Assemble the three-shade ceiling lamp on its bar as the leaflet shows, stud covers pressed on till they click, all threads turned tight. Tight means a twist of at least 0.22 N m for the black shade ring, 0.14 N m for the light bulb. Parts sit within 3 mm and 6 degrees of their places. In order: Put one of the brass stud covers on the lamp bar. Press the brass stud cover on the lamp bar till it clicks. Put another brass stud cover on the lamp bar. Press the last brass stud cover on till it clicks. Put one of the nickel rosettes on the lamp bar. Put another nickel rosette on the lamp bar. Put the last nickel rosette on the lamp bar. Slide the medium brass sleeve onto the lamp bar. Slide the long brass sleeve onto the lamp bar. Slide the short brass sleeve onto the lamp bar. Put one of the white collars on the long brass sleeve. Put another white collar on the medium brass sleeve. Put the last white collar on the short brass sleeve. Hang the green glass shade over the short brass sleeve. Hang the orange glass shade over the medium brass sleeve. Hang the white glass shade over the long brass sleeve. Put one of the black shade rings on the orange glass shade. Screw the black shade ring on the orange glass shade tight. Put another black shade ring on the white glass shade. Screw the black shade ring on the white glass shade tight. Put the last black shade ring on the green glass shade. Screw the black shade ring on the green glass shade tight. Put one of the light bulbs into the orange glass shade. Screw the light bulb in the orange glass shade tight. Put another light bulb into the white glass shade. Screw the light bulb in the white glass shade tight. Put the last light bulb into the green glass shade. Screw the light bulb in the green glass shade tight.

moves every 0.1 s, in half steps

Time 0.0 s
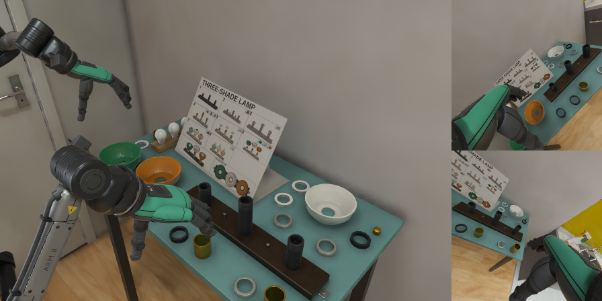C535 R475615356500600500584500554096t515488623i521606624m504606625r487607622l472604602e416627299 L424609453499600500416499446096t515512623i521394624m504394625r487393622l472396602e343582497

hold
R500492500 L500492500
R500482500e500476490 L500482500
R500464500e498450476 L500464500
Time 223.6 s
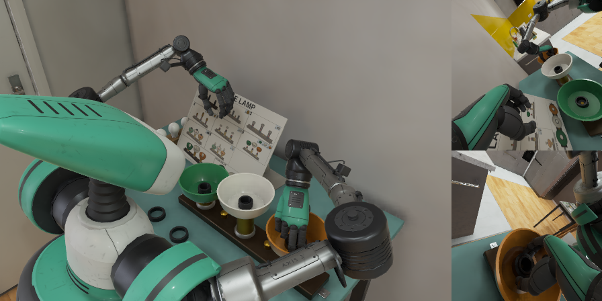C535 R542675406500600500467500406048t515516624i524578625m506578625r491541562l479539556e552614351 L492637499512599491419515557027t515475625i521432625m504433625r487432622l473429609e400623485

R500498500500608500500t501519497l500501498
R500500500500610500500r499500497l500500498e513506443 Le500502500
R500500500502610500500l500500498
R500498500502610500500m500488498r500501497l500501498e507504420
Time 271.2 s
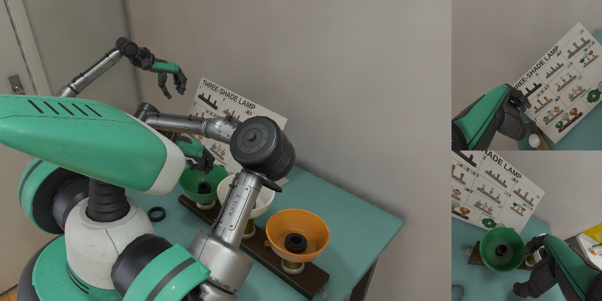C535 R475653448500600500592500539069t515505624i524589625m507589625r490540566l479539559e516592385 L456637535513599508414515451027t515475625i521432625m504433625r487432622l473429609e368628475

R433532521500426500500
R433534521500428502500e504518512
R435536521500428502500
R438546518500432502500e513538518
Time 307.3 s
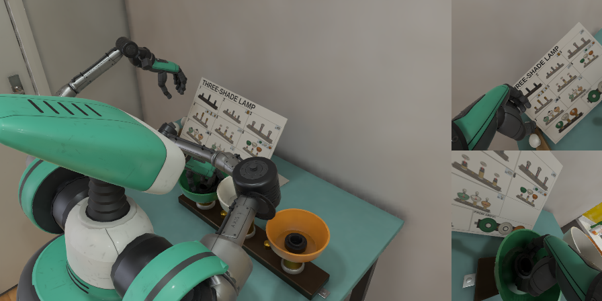C535 R482681465499600500599501512048t515514624i524577625m506577626r490543556l478542551e515625400 L456637535513599508414515451027t515475625i521432625m504433625r487432622l473429609e368628475

hold
R500498498500500500500
hold
hold
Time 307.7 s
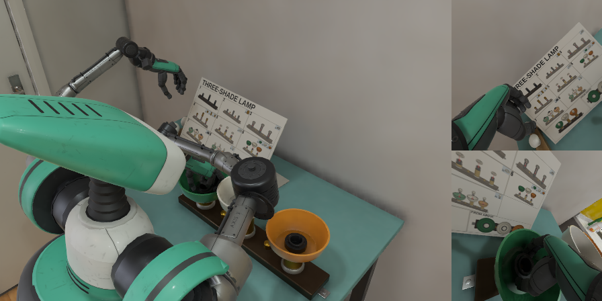C535 R482681465499600500599501511048t515515624i524577625m507577626r490543556l478542551e514625400 L456637535513599508414515451027t515475625i521432625m504433625r487432622l473429609e368628475

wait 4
R498496498t501514498i499494499m500493498
Rt500503500i500498500m500498500
R498496498500498500500t500499500i500501500m500501500
R500496498500490500500t500498500i500501500m500501500
R500496500500456500500t500498500i500502500m500502500
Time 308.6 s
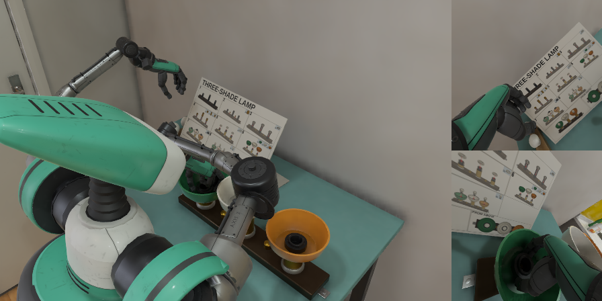C535 R482681465499600500599501512051t515513624i524579625m507579626r490543556l478542551e515625400 L456637535513599508414515451027t515475625i521432625m504433625r487432622l473429609e368628475

R500498500500418502500t500497500i500502500m500502500
R502500498500396502500t500494500i500506500m500507500r500499502l500499501e581502452
R502500498500390502500t500493500i500508500m500509499r500500504l500499504
R502500498500390500500m500507499r500499504l500499503
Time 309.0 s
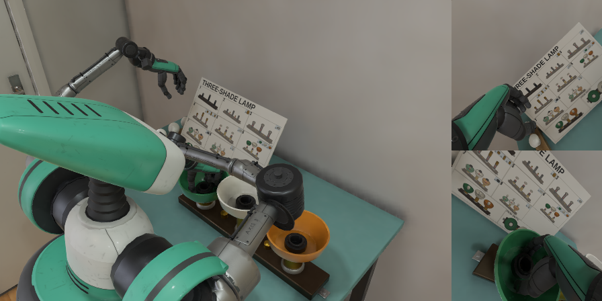C535 R482680465499600499571501570063t515508624i524585625m507586626r490542558l478541553e528625391 L456637535513599508414515451027t515475625i521432625m504433625r487432622l473429609e368628475

R500500500500390500500l501499505
R500502500500392502500r500497504l500500503
R502502500501392504500r500498504l500500503
R502500498501394504500r500499505l500500502e539524455
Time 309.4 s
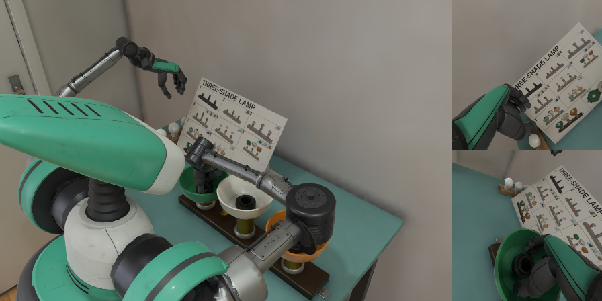C535 R482681465500600498502502600069t515505624i524588625m507589625r490540563l478540557e541629380 L456637535513599508414515451027t515475625i521432625m504433625r487432622l473429609e368628475

R502500500502398502500r500500502
R500498502502400502500r500500502
R500500502500402502500l501499501
R500500500498398502500e480538526
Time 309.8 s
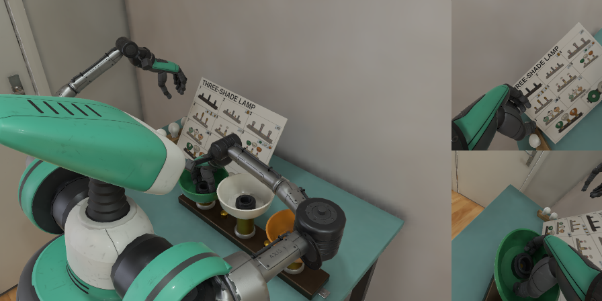C535 R482680465502600499437502578069t515505624i524588625m507589625r490540566l478540559e543635377 L456637535513599508414515451027t515475625i521432625m504433625r487432622l473429609e368628475

R500502500498394502500
R500500500500392502500e448524555
R500500500500390502500
R500500498500390502500e419482574
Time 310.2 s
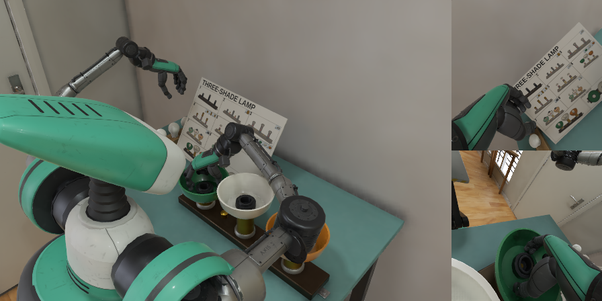C535 R483681465501600500401501514069t515505624i524588625m507589625r490540566l479539559e534640387 L456637535513599508414515451027t515475625i521432625m504433625r487432622l473429609e368628475

R498502498498390500500i499500500e403464575
R500498500500418500500
R500498500500458498500
hold
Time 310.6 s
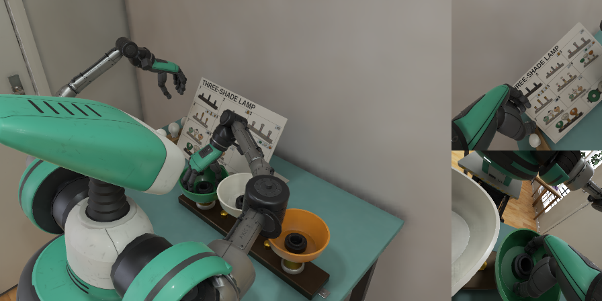C535 R482681465500600501409500459069t515505624i523588625m507589625r490540566l479539559e519636398 L456637535513599508414515451027t515475625i521432625m504433625r487432622l473429609e368628475

R502498498
Rt500501500m500499500
Rt500506500i500495500m500495500
hold
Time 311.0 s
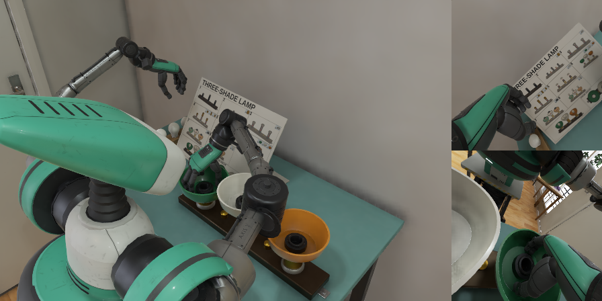C535 R482681465501600500409501458067t515506624i523587625m506588625r490540566l479539559e519636398 L456637535513599508414515451027t515475625i521432625m504433625r487432622l473429609e368628475

Rt500506500i500495500m500495500
Rt500505500i500495500m500495500
Rt500504500i500495500m500495500
R500500500t500504500i500495500m500495500
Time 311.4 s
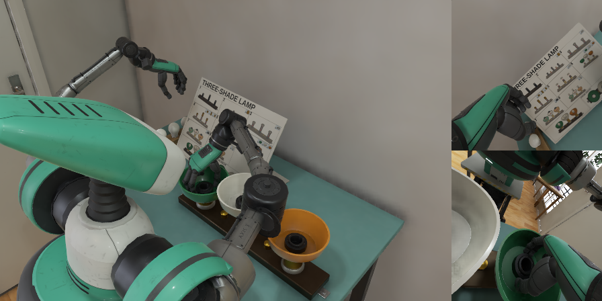C535 R482681465501600500409501458053t515513624i523580625m506581625r490540566l479539559e519636398 L456637535513599508414515451027t515475625i521432625m504433625r487432622l473429609e368628475

Rt500504500i500495500m500495500
Rt500499500i501500500m500500501
Rt500507500i500497500m500497500r500500499l500500499
Rt500515498i499493499m500493498r500500497l500500497
Rt501521496i499490498m500490497
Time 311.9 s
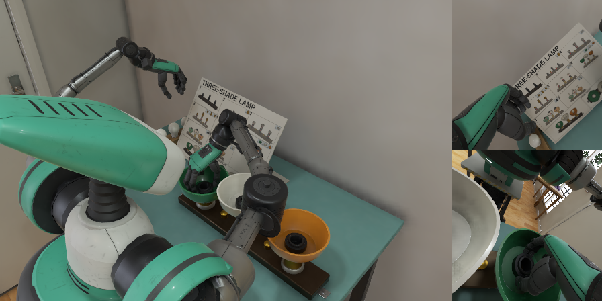C535 R482681465501600500409501458048t516515624i524578625m507579625r490540564l479539558e519636398 L456637535513599508414515451027t515475625i521432625m504433625r487432622l473429609e368628475

Rt501519497r500500497
R500500500500526500500t501520496i499489498m499489497r500500497l501501498
R500500500500568500500i499489499l501501498e570504456
R500500500500598500500m499489498r500500497l501501498
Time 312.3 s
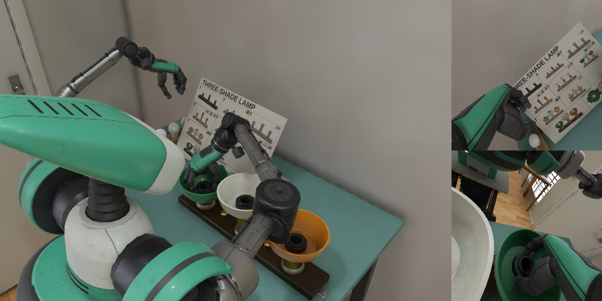C535 R482681465502600500401502487047t516516624i524578625m506578625r491540561l479540555e525636394 L456637535513599508414515451027t515475625i521432625m504433625r487432622l473429609e368628475

R502500500500610502500r500500497l500500498e589492428
R502500500500610502500
R502500502502610500500r500501497l500500498e559456438
R500500502502606500500e538430449
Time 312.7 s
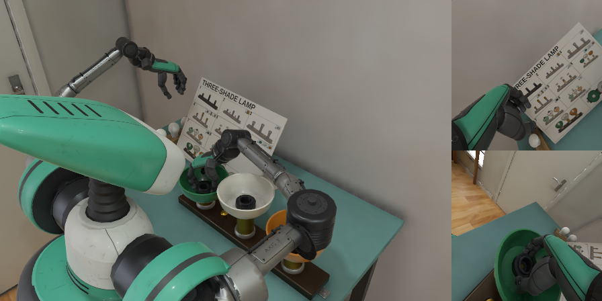C535 R482681465501600499419502559047t516516624i524578625m506579625r491540558l479540553e540632381 L456637535513599508414515451027t515475625i521432625m504433625r487432622l473429609e368628475

R502500500502598502500e514408465
R502500500500590502500t500520496r499501499l500501499
R502502500500586500500e485424492
R502502500500584498500e485470509 Le500504502
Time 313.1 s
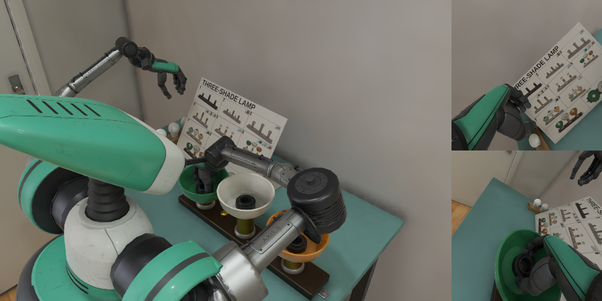C535 R482681465499600499462500593047t516516624i524578626m506579625r490541557l479541552e540615376 L456637535513599508414515451027t515475625i521432625m504433625r487432622l473429609e368628475

R502502500500590498500m500489497r500502499l500501499e487510520
R502500500500600500500
R502500500500608500500
R502500500500612498500
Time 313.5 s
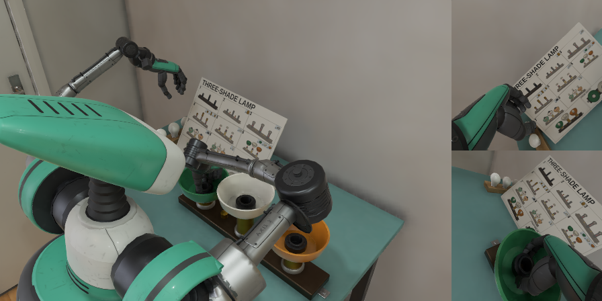C535 R482681465499600500537500593047t516516624i524578626m507579625r490543556l478542551e535615382 L456637535513599508414515451027t515475625i521432625m504433625r487432622l473429609e368628475

R500500500500612498500e434514564
R500500500500610498500e434556568
R500500498498610498500e431564562
R503500495498610498500
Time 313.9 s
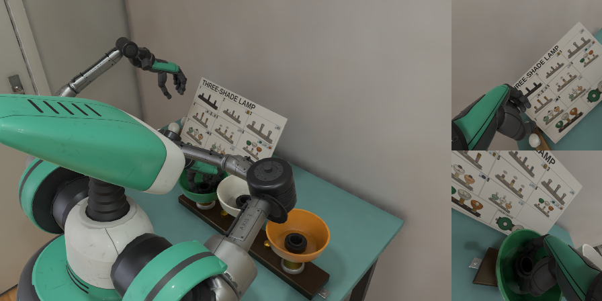C535 R482681466499600500591501541046t508517623i526577626m507579625r490543556l478542551e522623395 L456637535512599508414515451027t515475625i521432625m504433625r487432622l473429609e368628475

R501500494500588498500t510520497m499488497
R499500494500548498500t514520497i496489498
Rt517520497m499490498
hold
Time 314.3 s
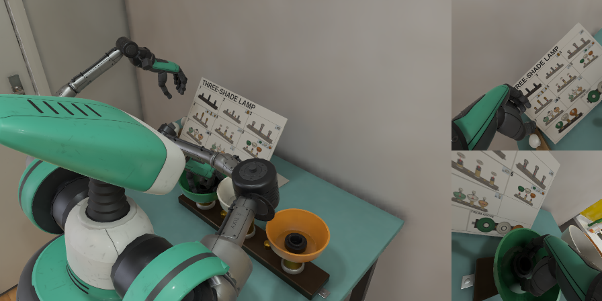C535 R482681465500600501599500512045t506518623i526578626m507577625r490543556l478542551e514626400 L457637535513599508414515451027t515475625i521432625m504433625r487432622l473429609e368627475

Rt519520497i496487498
Lt500501500i500498500m500499500
Lt500509501i501489502m500493501r500505497l500501500
Lt500522502i502475502m501481502r501519485l503514495
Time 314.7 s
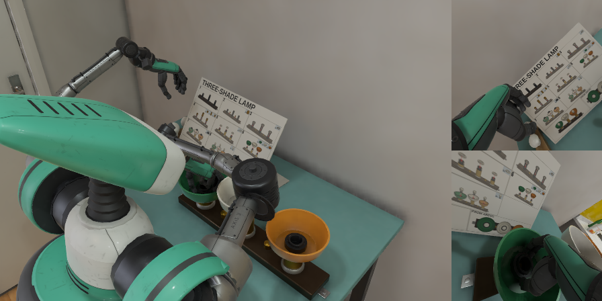C535 R482681465501600500599499513045t507518623i526578626m506577625r490543556l478542551e514626400 L456637535513599508414515451032t515477625i521429626m504431625r487433621l473430609e368627475

Lt500531499i502471500m502470501r502529464l506529479
Lt500528497i502475497m502469499r502521454l506529462
Rt518520497i495486498 Lt500518497i501486497r501508462l502516459
Lr501500484l501504475
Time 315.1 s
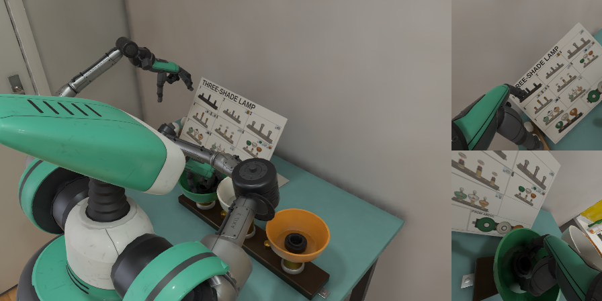C535 R482681465501600500599499513045t508517623i525578626m506577625r490543556l478542551e514626400 L456637535513599508414515451096t515511623i523396625m506395626r490460570l479462567e368627475

Ll500499489
Lr500500498l500499496
R497500505t509510499i499493499m500496499 Lr500500498l500499497
R497498507t499500500i502500500m500501500 Lr500499497
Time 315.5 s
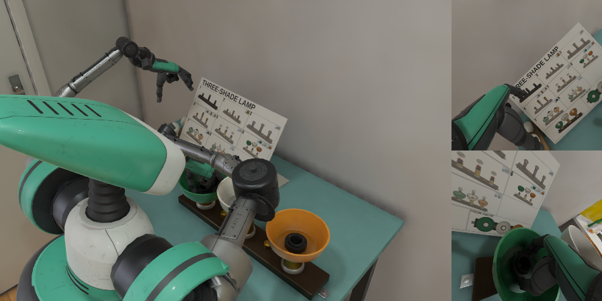C535 R482681464501600500599499512046t508517624i523579626m506577625r490543556l478542551e514626400 L456637534513599508414515451096t515512623i523396625m506394625r490460568l478461560e368627475

Rt499499500i502501500m500502500
R497496505500502502500t500498500i501501500m500502500
Rt501498500i500502500m500502500
Rt501498500i500502500m500502500
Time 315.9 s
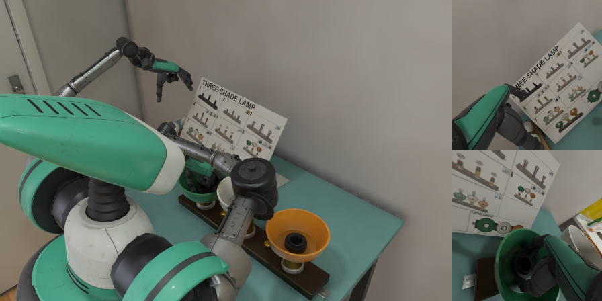C535 R482680465500600500599500511051t507515624i524582626m506580625r490543556l478542551e514626400 L456637535513599508414515451096t515512623i523396625m506394625r490460566l479461560e368628475

Rt503492500i500508500m500508500r500499504l500499503
Rt505490501i500509500m500512500
Rt505492500i499506499m500509500r500498507l501498506
Rt504496500m500502500l500499504
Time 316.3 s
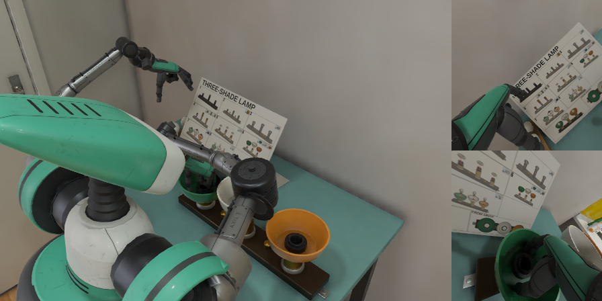C535 R482680465500600500599500511070t512505624i524590625m506591625r490541562l479540555e514626400 L456637535513599508414515451096t515512623i523396625m506394625r490460566l479461560e368627475

Rt503499500r500501503l500500503
Rr500500502l500500502 L500500500500498500500t500492502i500503501m500502500
R500494500500496500500r500500502 L496506503500492500500t500486502i500508501m500508500
R500484500500492500500 L489516508498482500500t500484501i500511500m500512500
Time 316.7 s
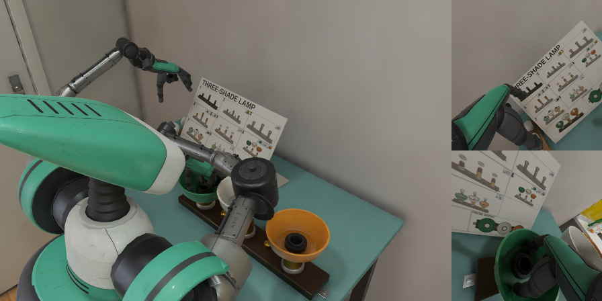C535 R482680465500600500599500513070t515505624i524590625m506589625r490541565l478540558e514626400 L456638535512599508416515448087t515502625i523402627m506399625r490460566l479461560e368628474

R500468500500486500500r500499501l500500501 L480530515496466503500t500488500m500512500
R502452498500480500500r500499501 L473544521497452505500t500491500i500504498m500512500
R509434494500474500500e523446478 L468558526497440505500t500495500i500506499m500510500
R518422489500470500500l501499501e531430466 L464568530495432505500i500505500m500505500
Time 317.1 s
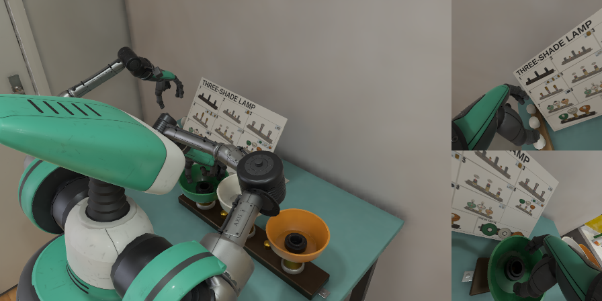C535 R483669465500600500596500528070t515505624i524590625m506589625r490540566l478540559e517620397 L450648540507599508439511421064t515491625i523411625m506414625r490460566l479461560e365630473

R533418480500470498500e542424450 L463574533493428505500i500505500m500503500
R550420469502470498500e553430439 L461576535492426503500t500497500i500501500
R570432458502464498500e574450421 L461582535492426503500t500491499i500503500m500505499r500500498l500500498
R583442450502458498500e589472404 L461582535492428503500t500499500i500501500m500501500r500500499l501500500
